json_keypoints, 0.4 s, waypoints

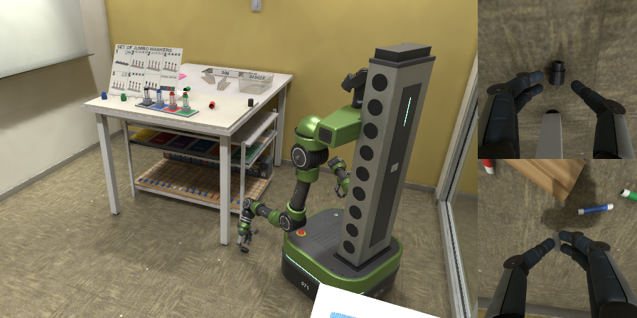R 352 -456 162, 0 0 -100, 63 78 0, 6, tips 0 -12 146, 12 11 147, -12 11 147. L 445 262 53, 0 0 -100, -35 94 0, 42, tips 0 30 145, 12 -30 146, -12 -30 147. Base. Camera -855 1327 1437, 70 -55 -45, -61 -79 2
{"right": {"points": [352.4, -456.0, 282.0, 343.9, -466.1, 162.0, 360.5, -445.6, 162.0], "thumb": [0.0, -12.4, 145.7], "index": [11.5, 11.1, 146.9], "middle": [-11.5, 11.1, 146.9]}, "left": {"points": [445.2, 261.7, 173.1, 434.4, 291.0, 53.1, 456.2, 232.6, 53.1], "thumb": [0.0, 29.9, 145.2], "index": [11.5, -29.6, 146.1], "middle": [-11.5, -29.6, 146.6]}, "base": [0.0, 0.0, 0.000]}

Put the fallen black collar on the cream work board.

{"right": {"points": [352.2, -455.9, 282.0, 345.6, -463.5, 162.0, 358.2, -447.9, 162.0], "thumb": [0.0, -6.9, 143.6], "index": [11.5, 6.3, 145.1], "middle": [-11.5, 6.3, 145.1]}, "left": {"points": [443.2, 259.5, 143.1, 432.5, 288.2, 23.0, 454.0, 230.4, 23.1], "thumb": [0.0, 30.6, 145.2], "index": [11.5, -28.6, 146.1], "middle": [-11.5, -28.6, 146.5]}, "base": [0.1, 0.1, 0.000]}
